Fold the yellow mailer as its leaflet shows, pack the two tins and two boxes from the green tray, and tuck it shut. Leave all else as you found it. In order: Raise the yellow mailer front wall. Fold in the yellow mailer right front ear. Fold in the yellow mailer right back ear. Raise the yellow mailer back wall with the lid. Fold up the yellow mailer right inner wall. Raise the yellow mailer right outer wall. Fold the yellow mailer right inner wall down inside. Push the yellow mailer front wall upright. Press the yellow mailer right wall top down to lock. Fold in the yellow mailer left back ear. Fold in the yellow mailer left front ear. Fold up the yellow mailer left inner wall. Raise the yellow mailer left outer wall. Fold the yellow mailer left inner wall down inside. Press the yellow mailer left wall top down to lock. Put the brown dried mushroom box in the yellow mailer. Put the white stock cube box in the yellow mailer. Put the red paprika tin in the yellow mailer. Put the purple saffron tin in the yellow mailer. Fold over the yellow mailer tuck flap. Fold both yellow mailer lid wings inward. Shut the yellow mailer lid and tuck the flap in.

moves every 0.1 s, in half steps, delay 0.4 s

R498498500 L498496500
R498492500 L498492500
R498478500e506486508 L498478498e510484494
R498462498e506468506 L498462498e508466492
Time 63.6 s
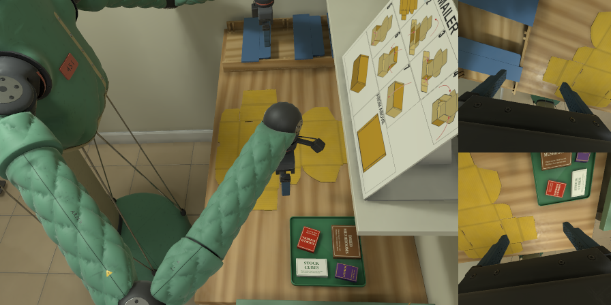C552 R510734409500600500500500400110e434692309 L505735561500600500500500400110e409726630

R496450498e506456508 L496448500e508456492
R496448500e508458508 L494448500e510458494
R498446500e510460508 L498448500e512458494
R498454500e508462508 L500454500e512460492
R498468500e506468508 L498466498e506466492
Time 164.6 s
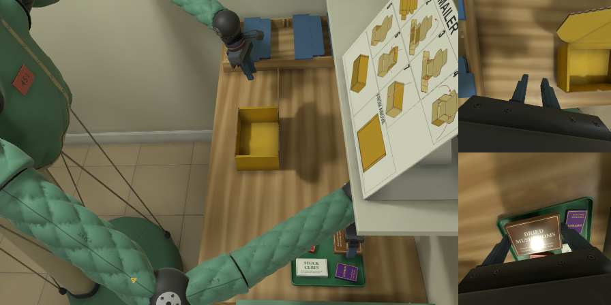C552 R552777382499600500492500400097e439715324 L490753530531594489470499405027e379680618

R494476500
R486456504
R455458519
R421472536
R403480545500498500500
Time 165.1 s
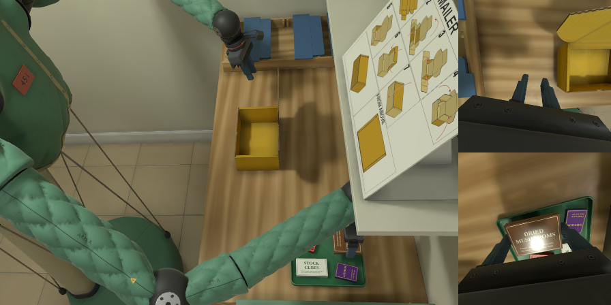C552 R552776382499600500492499400097e439715324 L490753530531594489470499405027e379680618

R401486549
R401490549e472522491
R401492549
R401490549
R401490549
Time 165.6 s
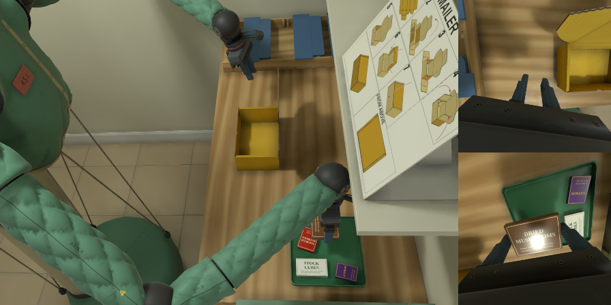C552 R535767391501600499493499400097e432718318 L490753530531594489470499405027e379680618

R405488551
R410488557
R422484568500498502500
R432482582
R447482592e524516555
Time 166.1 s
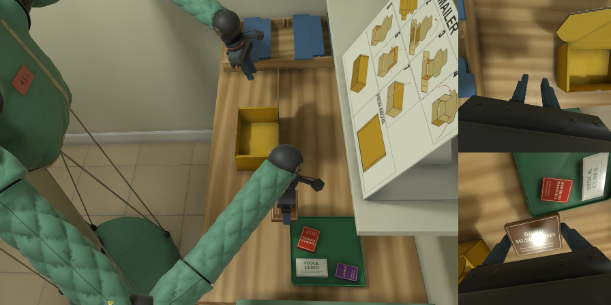C552 R508765405500600499493499400097e422724313 L490753530531594489470499405027e379680618

R461484595e545492551
R481488601e554490566
R497494602e544506587
R505498606e539512599
R509498604e537508599
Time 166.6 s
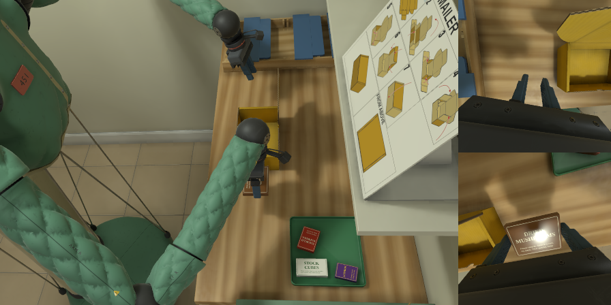C552 R490761427500600499494499400097e421731322 L490753530531594489470499405027e379680618

R507498604
R507498604
R509498604
R507506600
R506530582
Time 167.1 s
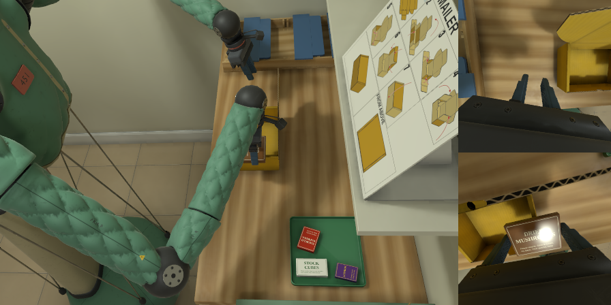C552 R490761456499600499493499400097e433731344 L490753530531594489470499405027e379680618

R504562560e502504560
R501586528
R498594506
R498570494
R498536494
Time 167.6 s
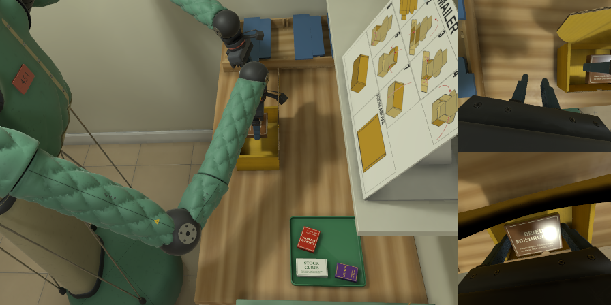C552 R493766482499600499493499400097e438732369 L490753530531594489470499405027e380680618

R498516496
R498510498500500498510
R500502498500500498509
hold
hold
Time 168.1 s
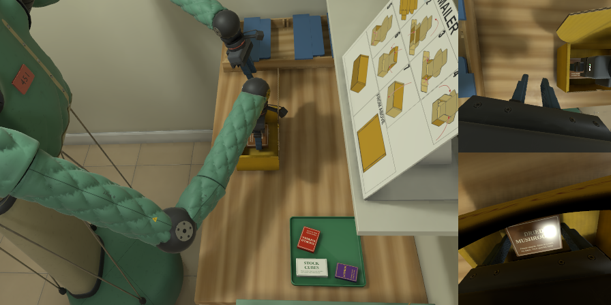C552 R493784485499600499494499400097e434736373 L490753530531594489470499405027e380680618

hold
hold
R498474498
R498448498
R498420498e524478505
R498406492500500500493e528474501
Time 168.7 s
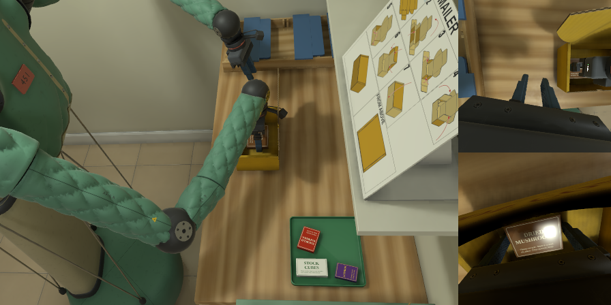C552 R493785485500600499494499400106e434736373 L490753530531594489470499405027e380680618

R497414466e519478481
R492436436500500502483e509488456
R489466412e496496434
R489488398500500500490
R489498392
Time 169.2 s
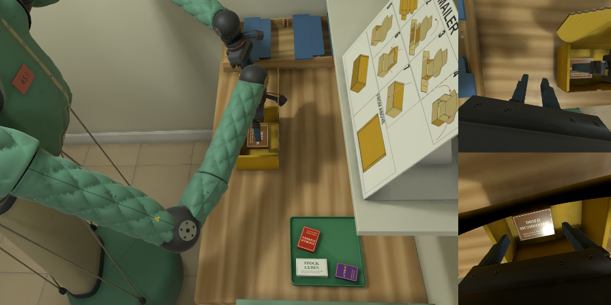C552 R493767483501600500494500400103e438732371 L490753530531594489470499405027e380680618

R489498394500500500491
R487500396
R489498392500500502490
R489500394e476484415
R493500392500500500495
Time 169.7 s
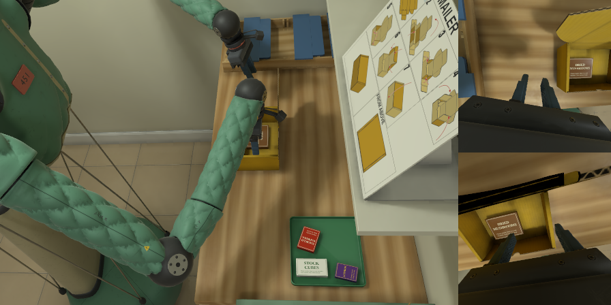C552 R490761458500600500494500400071e434732350 L490753529531594489470499405027e379680618

R507502396
R523506401
R543510405
R553512410
R557510410
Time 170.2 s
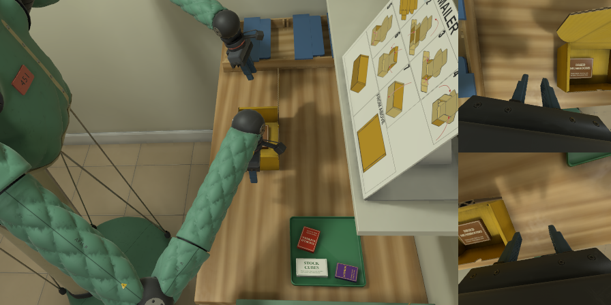C552 R488762429500600500494500400055e425729324 L490753530531594489470499405027e379680618

R553508410
R551508408e501470466
R549506409
R549506409
R549508407
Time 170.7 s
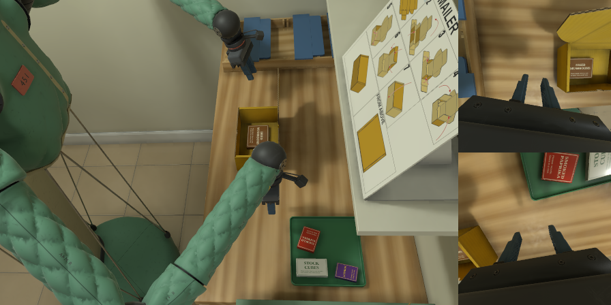C552 R502765404500600500494500400055e420722309 L490753530531594489470499405027e379680618

R551508408
R551508408
R540514427
R528518443
R515522466
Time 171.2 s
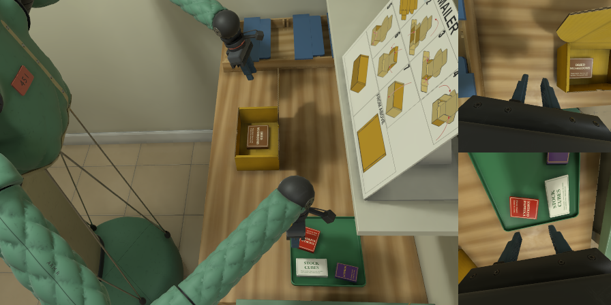C552 R516768379500600500494500400055e419715298 L490753530531594489470499405027e379680618

R504520490
R498512500
R498502500
hold
hold
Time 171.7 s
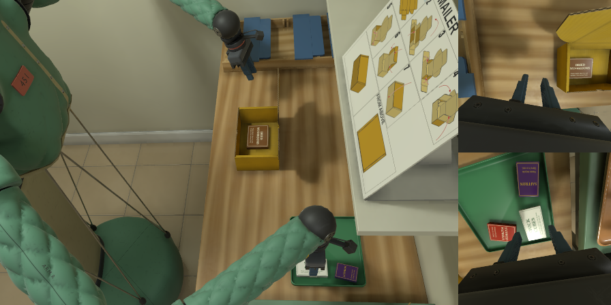C552 R525773363500600500494500400055e418712295 L490753529531594489470499405027e379680618

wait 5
R498498500
hold
R498498500
hold
hold
R498506500
R498514500
R498524500
R498532500
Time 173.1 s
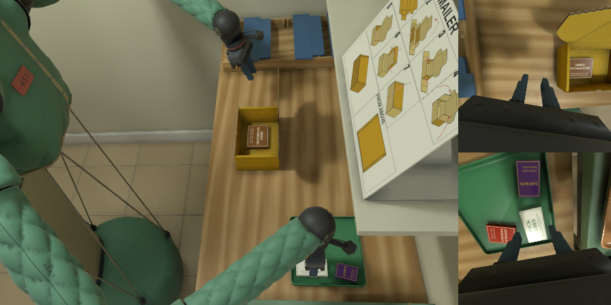C552 R525775364500600500494500400055e418712295 L490753530531594489470499405027e379680618

R498532500
R498524500500500500503
R498514500e510502514
R498508500
hold
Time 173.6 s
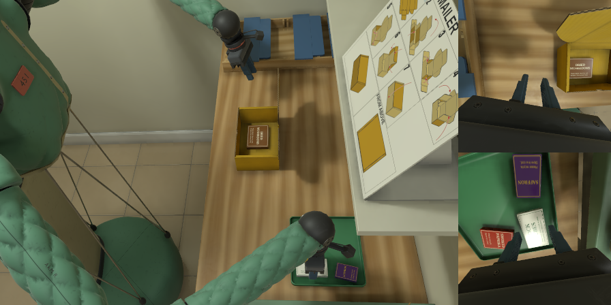C552 R525781364500600500494500400055e417714297 L490753530531594489470499405027e379680618

hold
R498498498500500500493
hold
R498498500500500500493
hold
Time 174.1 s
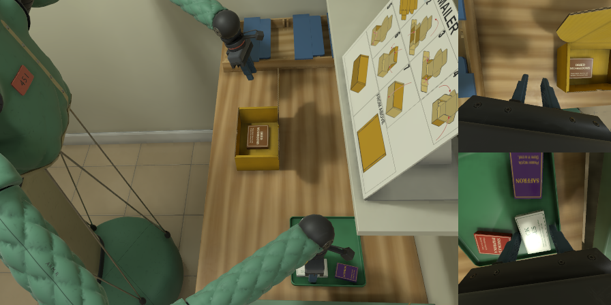C552 R525785364500600500494500400058e417715298 L490753530531594489470499405027e379680618

R498496500500500498493
R498488498
R498478498500500500493
R498464500
R498454500
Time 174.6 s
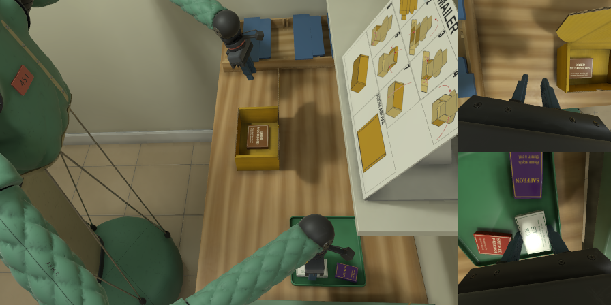C552 R525785364500600500494500400049e417715298 L490753530531594489470499405027e379680618

R498466498
hold
hold
hold
R496476502
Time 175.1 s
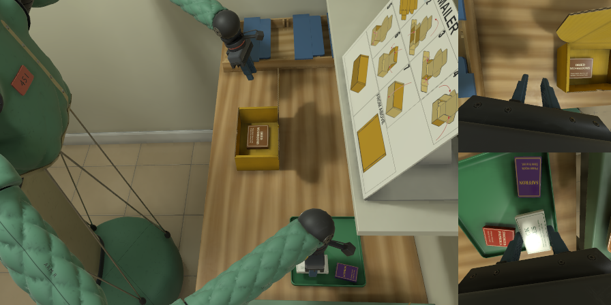C552 R525777364500600500494500400049e418713296 L490753530531594489470499405027e379680618

R490454512
R473456543
R456470575
R447480592
R445484594e515522536
R445488594
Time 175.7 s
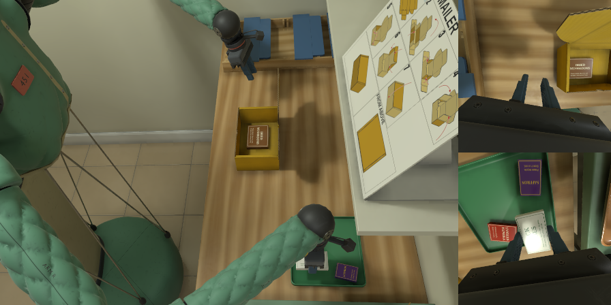C552 R524772365500600500494500400049e418712295 L490753530531594489470499405027e379680618

R449486592
R445488594
R445486592
R449484592
R451484595
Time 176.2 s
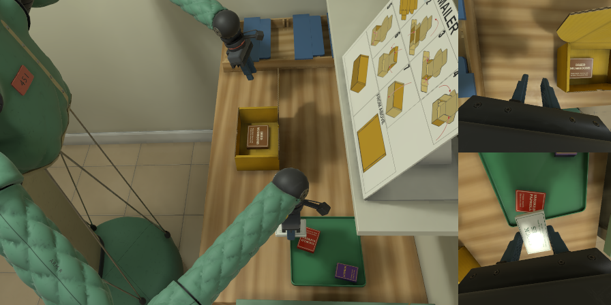C552 R511767389500600499494499400049e419717301 L490753530531594489470499405027e379680618

R455484595e526522565
R459482595
R465482599
R475488603
R491494602
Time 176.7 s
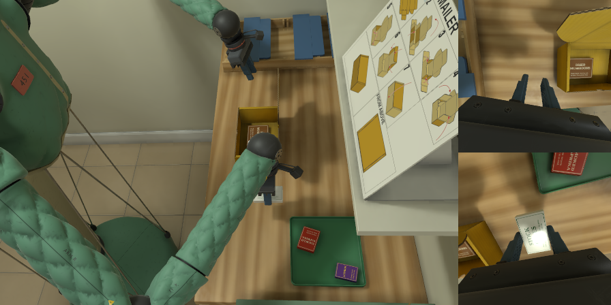C552 R497764416500600499494499400049e422725314 L490753530531594489470499405027e379680618

R503496604
R507498606e539504601
R507500604e537498599
R509498604
R507500600
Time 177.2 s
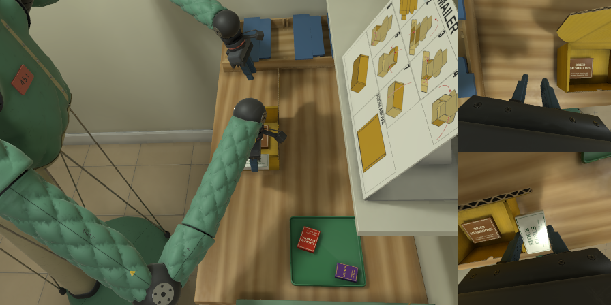C552 R489761444500600499494499400049e429731336 L490753530531594489470499405027e379680618

R507516596
R506540582
R503572548
R500588516e487514524
R498566496
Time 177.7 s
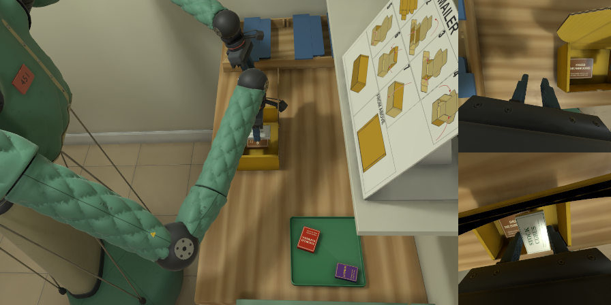C552 R492762473499600499494499400049e438731362 L490753530531594489470499405027e379680618

R498536494
R498516496
R498508498500500500510
R498502500500500500508
hold
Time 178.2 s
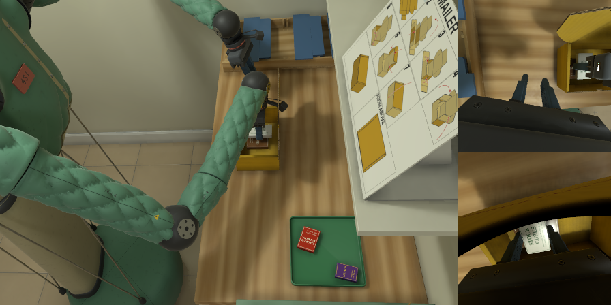C552 R493779486500600499494499400049e436734373 L490753530531594489470499405027e380680618

hold
hold
hold
hold
hold
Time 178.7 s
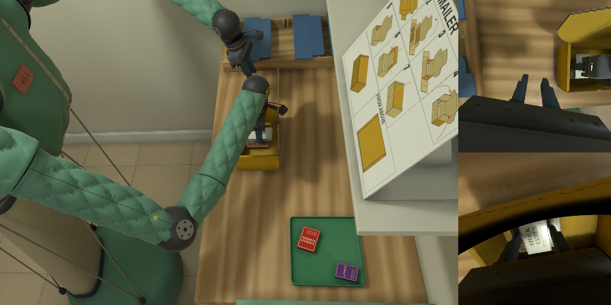C552 R493782486500600499494499400057e435735373 L490753530531594489470499405027e379680618

R498498496
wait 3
R498474498
R498446496
R498420494
R498406484500500500506
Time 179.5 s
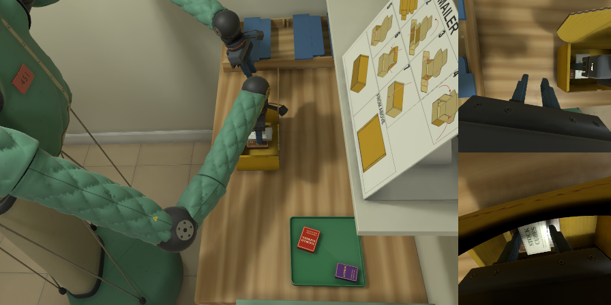C552 R493782485500600500494500400057e435735373 L490753530531594489470499405027e380680618

R495428450e517482465
R492456414500502500512e502490432
R489482394
R487496392500502500506
R487500388500504500500
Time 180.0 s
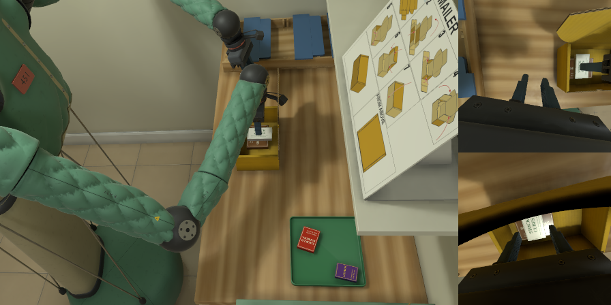C552 R493767484500600500494500400057e438732371 L490753530531594489470499405027e380680618

R487498394500504502506
R489498392e476490415
R491500394498502500503e476486417
R501502392500504500500e474484419
R513504394500506500500
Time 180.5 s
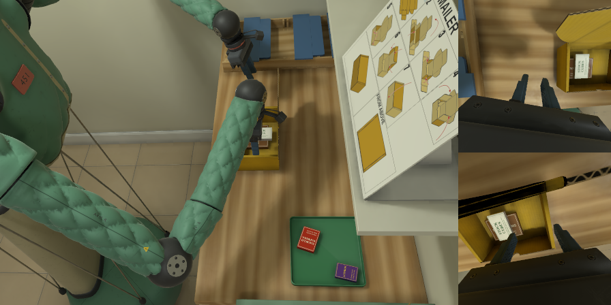C552 R491761457501600500492500400075e433732347 L490753529531594489470499405027e379680618

R529508397500506500500
R543508405500506500500
R553510408498508500500
R561512410500512500500
R566512420500516500500
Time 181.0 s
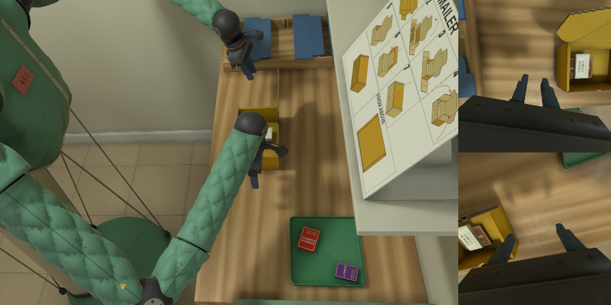C552 R491762428500600500488500401084e424729322 L490753530531594489470499405027e379680618

R572512422500518500500
R574512428500518500500e518482497
R572512430500520500500
R562516440500516498500
R545522455500512498500
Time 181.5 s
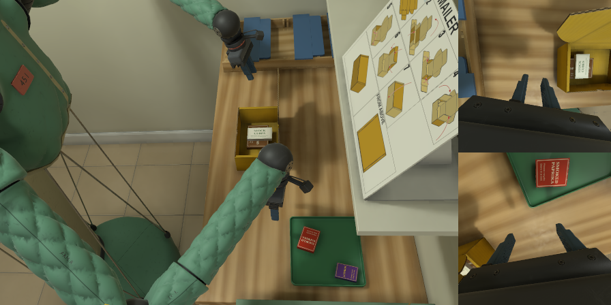C552 R506766403500600500478500402084e421723310 L490753530531594489470499405027e379680618

R523524473
R506522490
R498512498
hold
hold
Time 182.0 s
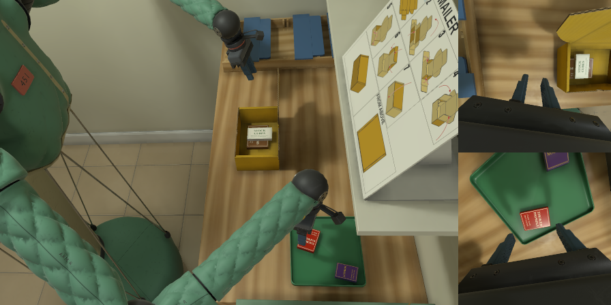C552 R524771386499600500463500407084e423720309 L490753530531594489470499405027e379680618

hold
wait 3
R498506498
R498516498
R498526498500502500500
R498532498
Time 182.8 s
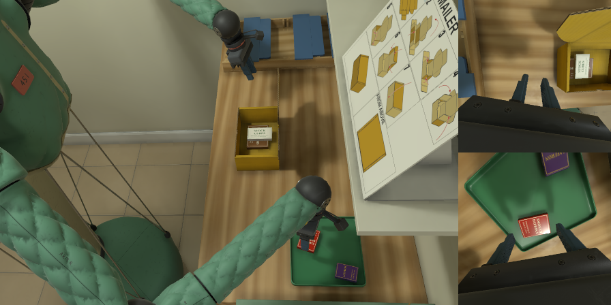C552 R525774385500600500462500407084e423721310 L490753530531594489470499405027e379680618

R496530498
R498522498
R498514498
R498508498
hold
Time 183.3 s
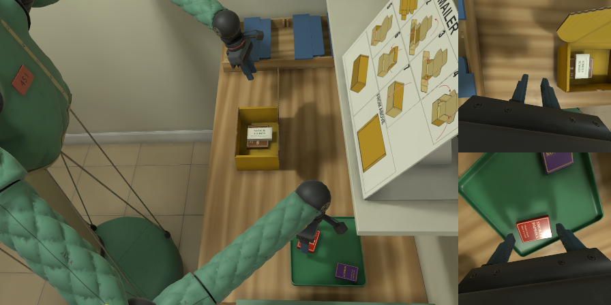C552 R525780385500600500462500408084e422722311 L490753530531594489470499405027e379680618

hold
R498498498500500500493
hold
hold
R500496498500500498493
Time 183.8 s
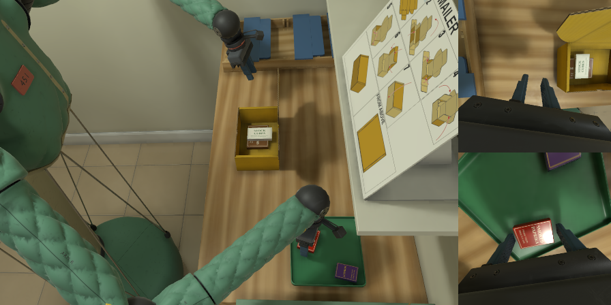C552 R525785385500600500462500408084e421724312 L490753530531594489470499405027e379680618

hold
R498498498500500500493
hold
hold
R498496498
R498490498500500500493
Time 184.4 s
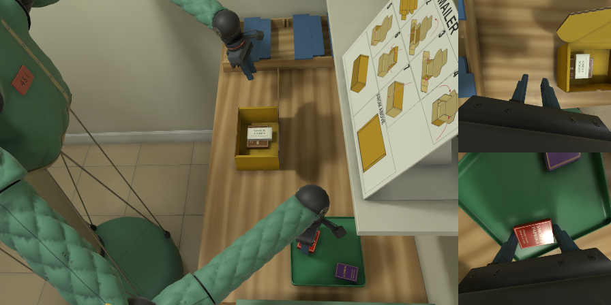C552 R525785385500600500462500408070e421724312 L490753530531594489470499405027e379680618

R498480498
R498464498
R498452498
R498466500
R498488500
R498498498
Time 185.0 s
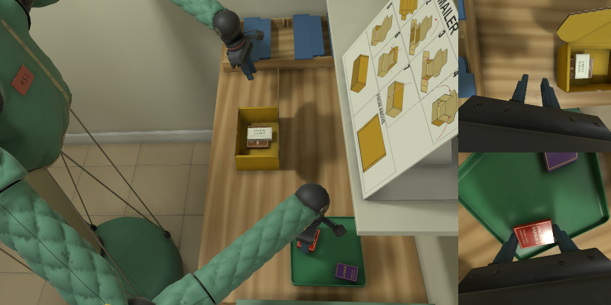C552 R525782385500600500462500408069e422723311 L490753530531594489470499405027e379680618

hold
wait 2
R496476500e514490504
R488456506500498500500
R465456529500492500500
R440466554500486500500
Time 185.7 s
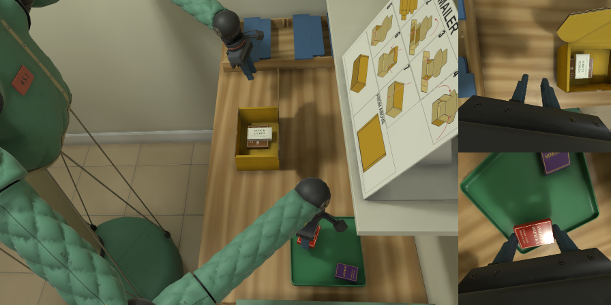C552 R525777385500600500462500408069e422722310 L490753530531594489470499405027e379680618

R426474566500482500500
R426480566500482502500
R428484568502482502500
R428484572502482500500
R436482578500486500500
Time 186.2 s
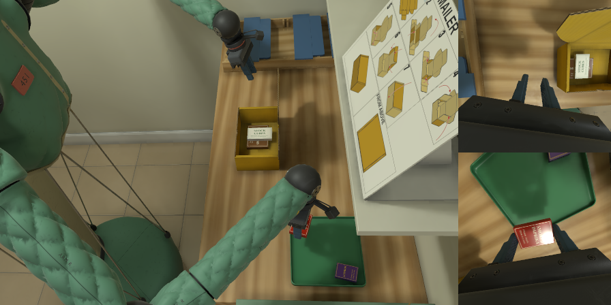C552 R518769392501600499467500406069e422721309 L490753530531594489470499405027e379680618

R442482584500490502500e521516547
R450482587500492502500
R457482589500494500500
R471486593500494500500
R483490597
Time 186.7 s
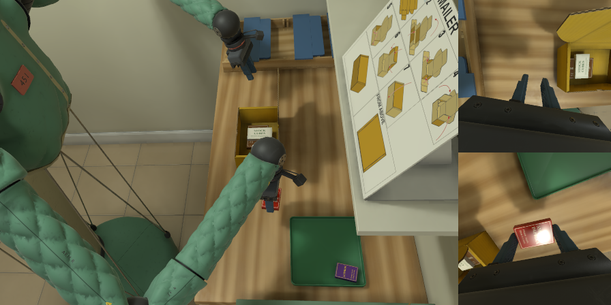C552 R499764412501600500483500401069e421725314 L490753530531594489470499405027e379680618

R497494600502496500500
R505498600
R509498600500498500500e539500595
R509498600500498500500
R509498600502496498500
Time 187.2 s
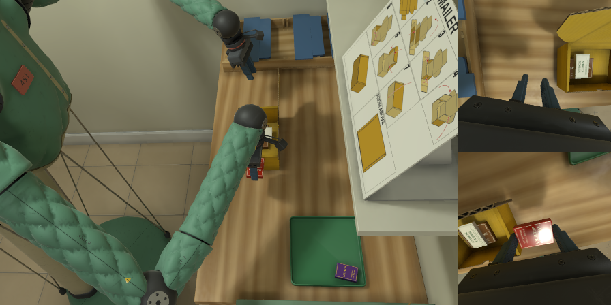C552 R489761438500600499489499401069e427730331 L490753530531594489470499405027e379680618

R507500598
R507508594500498500500
R506522586500498500500
R504552554e504502556
R501576520502498498500
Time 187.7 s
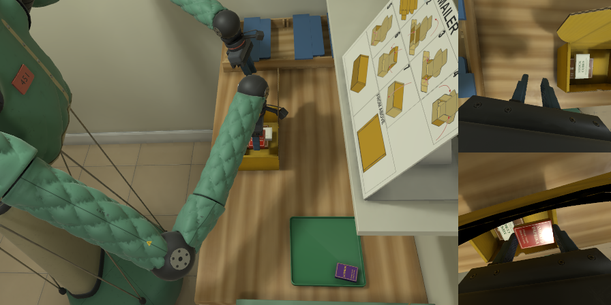C552 R492761467500600500492500400069e436731356 L490753530531594489470499405027e379680618

R500562500
R498534498
R498516498
R498508498500500500510
R498502498500500500508
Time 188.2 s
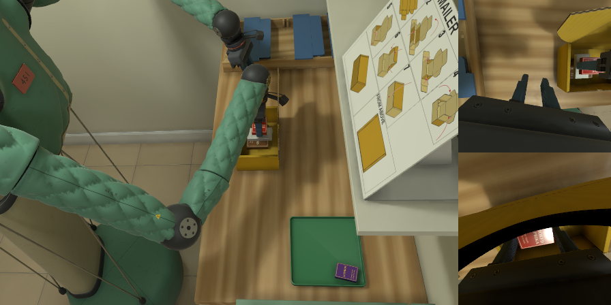C552 R494773485500600499493499400069e438733373 L490753530531594489470499405027e380680618

hold
hold
hold
hold
hold
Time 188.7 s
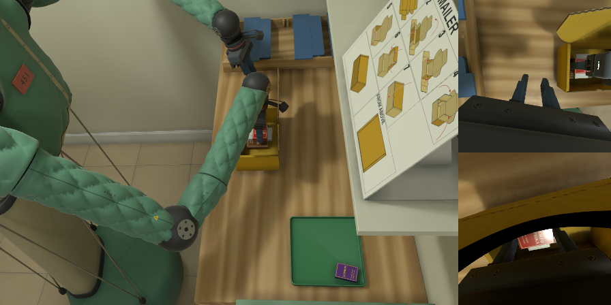C552 R494778485500600500494500400070e436734373 L490753530531594489470499405027e379680618

hold
hold
R498474498
R498448496
R498426486
R495418470500502500494e522478483
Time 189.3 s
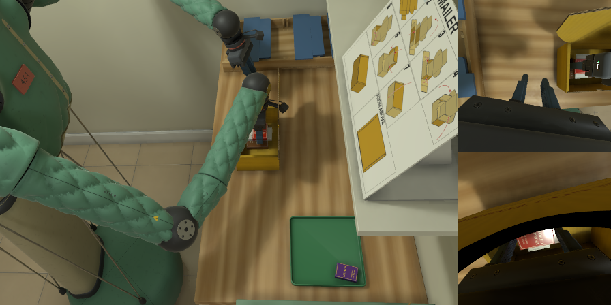C552 R494779485500600500494500400077e436734373 L490753530531594489470499405027e380680618

R492440436
R489474408500502500490
R487494394
R489498394500502500496
R489498396
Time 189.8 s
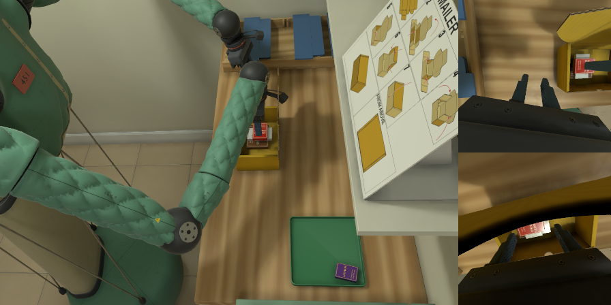C552 R494763481501600500493500400071e439731370 L490753530531594489470499405027e380680618

R487500396498502502495e478492417
R489498394
R489498394500502500500
R497502396
R511504398500504500500
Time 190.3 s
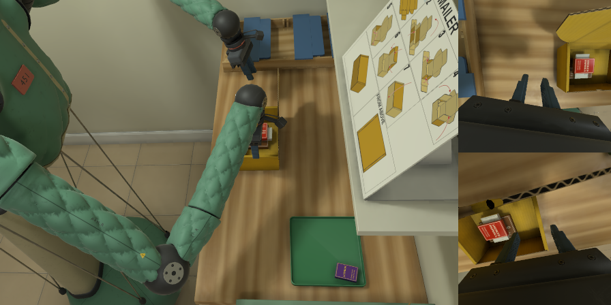C552 R490762452501600500491500400058e432732346 L490753530531594489470499405027e379680618

R529508401
R543508409500504502497
R554510412500506502500e501474462
R560510416500506500500e505472468
R564506420500506498500
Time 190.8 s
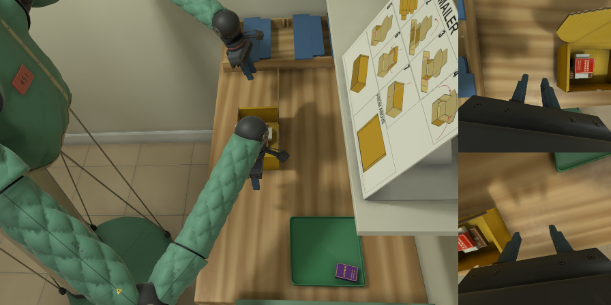C552 R491763424501600500489500401058e423729321 L490753530531594489470499405027e379680618

R570502422500508498500
R572504422500508500500
R572504424500508500500
R570504426500506498500
R572504424498506498500
